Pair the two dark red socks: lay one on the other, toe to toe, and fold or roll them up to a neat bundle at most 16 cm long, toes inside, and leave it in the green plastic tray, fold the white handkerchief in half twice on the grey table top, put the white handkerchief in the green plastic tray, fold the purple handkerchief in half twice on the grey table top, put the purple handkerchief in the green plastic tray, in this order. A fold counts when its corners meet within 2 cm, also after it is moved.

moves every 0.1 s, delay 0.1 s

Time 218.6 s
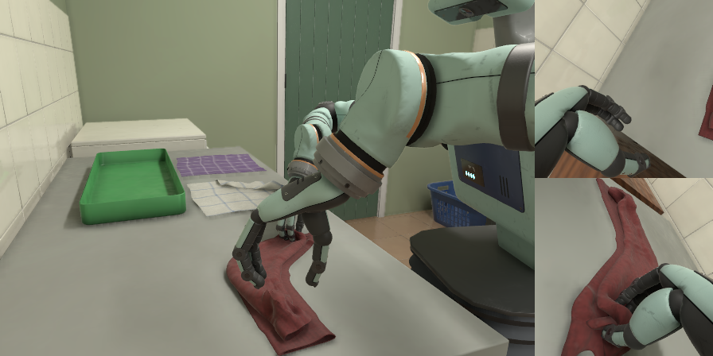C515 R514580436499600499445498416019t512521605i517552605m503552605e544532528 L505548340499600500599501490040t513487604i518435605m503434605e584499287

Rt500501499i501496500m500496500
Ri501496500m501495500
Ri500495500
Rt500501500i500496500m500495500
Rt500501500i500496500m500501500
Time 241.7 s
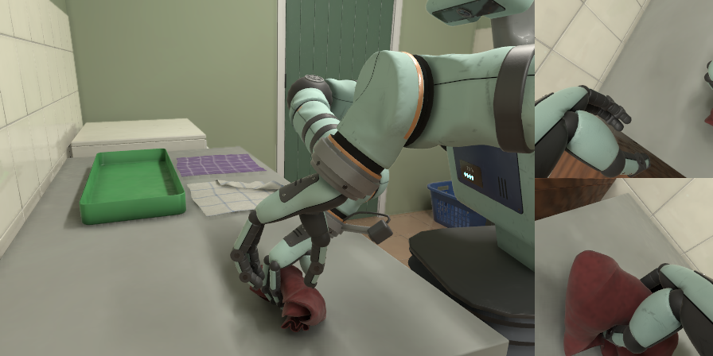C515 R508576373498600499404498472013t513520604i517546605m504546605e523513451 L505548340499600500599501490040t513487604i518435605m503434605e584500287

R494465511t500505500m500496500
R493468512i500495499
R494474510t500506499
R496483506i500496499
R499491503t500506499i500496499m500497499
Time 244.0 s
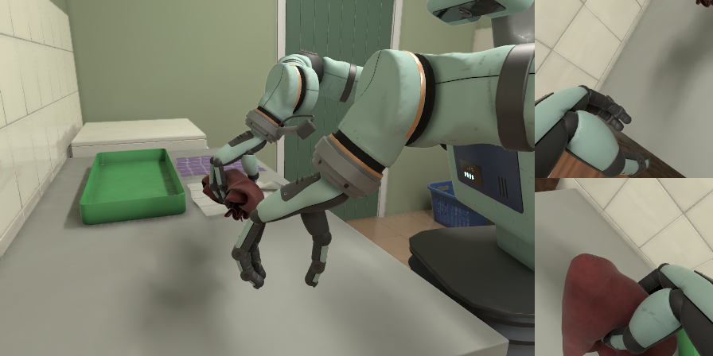C515 R484549403497600499403497474015t512516605i517544606m504544606e523500482 L505548340499600500599501490040t513487604i518435605m503434605e584499287

R465496548500501503500
R465498548499501503500e507508531
R465498548499501503500
R465497548499501504500
R465497549499501504500
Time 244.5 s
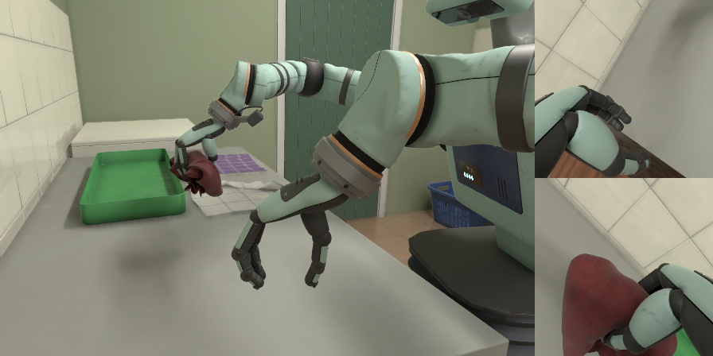C515 R464547430492600498403492476015t512516605i517544606m504544606e526504501 L505548340499600500599501490040t513487604i518435605m503434605e584500287

R465498549500502503500
R465498548500502503500
R465498547499501504500
R465498548499501504500i500497499
R465498548500501504500t501505500
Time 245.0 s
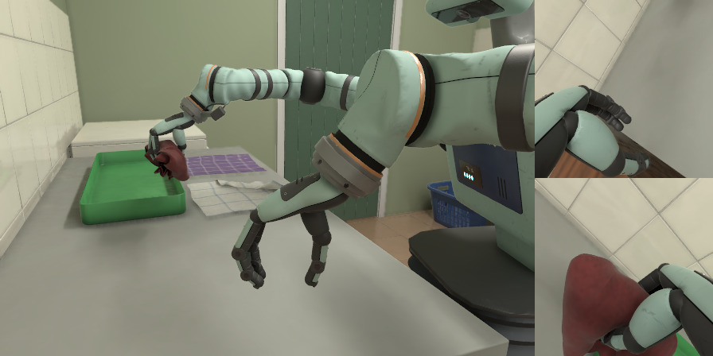C515 R444547456486599497403486478015t512516605i517545606m504544606e530509510 L505548340499600500599501490040t513487604i518435605m503434605e584500287

R466498547500501504500
R468500544499501504500
R471504540500501503500
R478511531500501503500
R485518520
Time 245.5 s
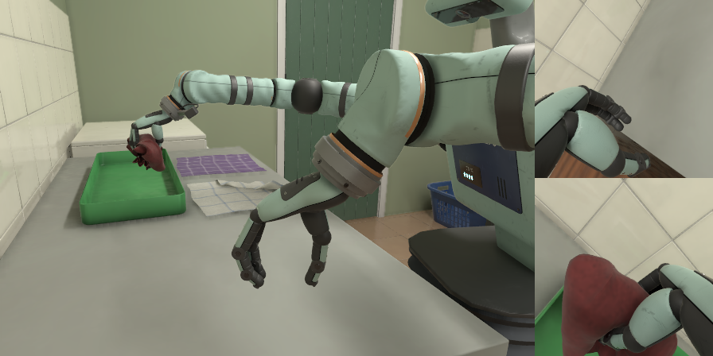C515 R425549481481598496404481480016t512516605i518545606m504544606e528515508 L505548340499600500599501490040t513487604i518435605m503434605e584500287

R492523511
R497526505500501501500
R500528502
R501528500e499513493
R502528499
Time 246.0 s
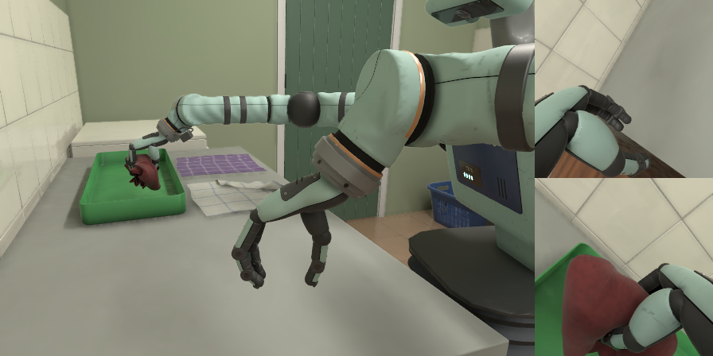C515 R421563485480598496404479481015t512516605i518545606m504544606e526523504 L505548340499600500599501490040t513487604i518435605m503434605e584500287

R502527500
R502523500
R502518499m500498499
R503508500t500502500i500505501m500506501
Rt500495500i500517501m499518501
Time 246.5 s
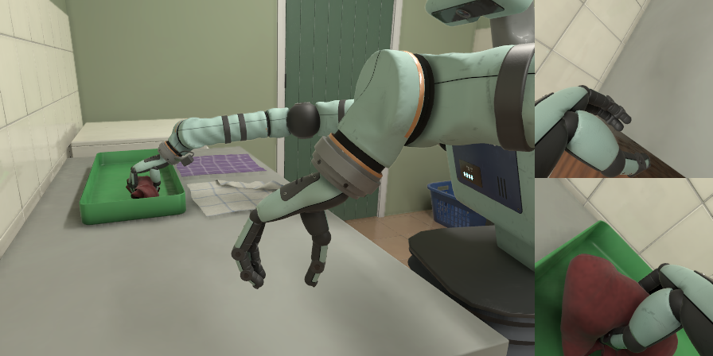C515 R421577485479598496404479481016t512516605i518545606m504544606e525530501 L505548340499600500599501490040t513487604i518435605m503434605e584500287

Rt500490500i500524500m500526500
Rt500489499i500524498m500520498
Ri500515498m500514498
Rt500497500i500506499
Rm500503500
